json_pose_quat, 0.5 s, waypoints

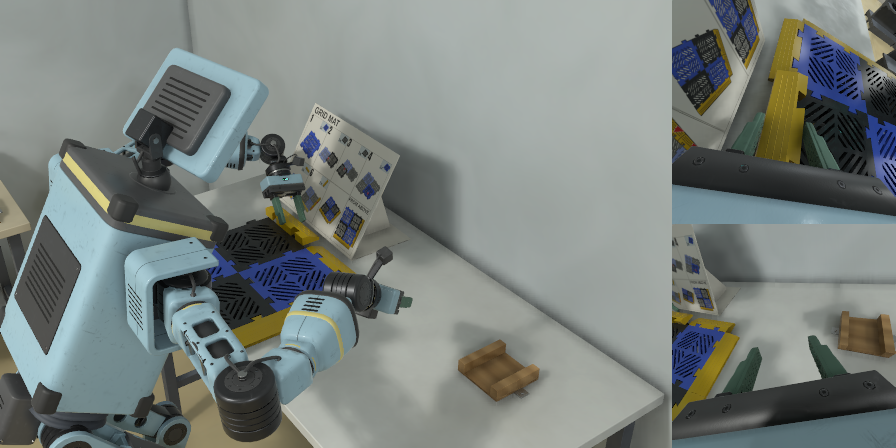R 466 -373 989, 74 35 -57, 43 -90 0, 66. L 570 218 856, -15 -72 -68, -97 -1 23, 54. Base. Camera -352 -1472 1978, 46 73 -51, 84 -54 -3
{"right": {"position": [0.466, -0.373, 0.989], "rotation": [0.102, -0.864, -0.195, -0.453], "gripper": 0.066}, "left": {"position": [0.570, 0.218, 0.856], "rotation": [0.348, 0.681, -0.612, 0.202], "gripper": 0.054}, "base": [0.000, 0.000, 0.000]}

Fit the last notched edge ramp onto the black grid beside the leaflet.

{"left": {"position": [0.579, 0.218, 0.856], "rotation": [0.347, 0.679, -0.614, 0.202], "gripper": 0.048}}
